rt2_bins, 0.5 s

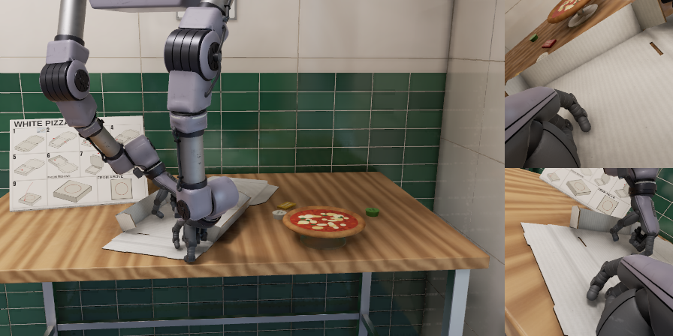R -74 -99 4, -6 19 -98, 73 68 9, 36, tips 19 11 112, 24 79 112, 5 44 74, -11 40 66, -27 37 60. L 137 47 6, -4 8 -100, -33 94 9, 34, tips 16 -13 112, 24 -80 112, 5 -44 74, -11 -40 67, -27 -37 60. Base. Camera -1080 -637 506, 91 33 -24, 34 -94 0

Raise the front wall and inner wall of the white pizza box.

0 130 128 145 128 128 128 199 126 130 127 128 128 128 128 128 128 128 128 128 128 128 128 128 128 128 128 128 128 162 128 128 128 128 128 128 128 128 128 128 128 128 128 128 128 128 128 128
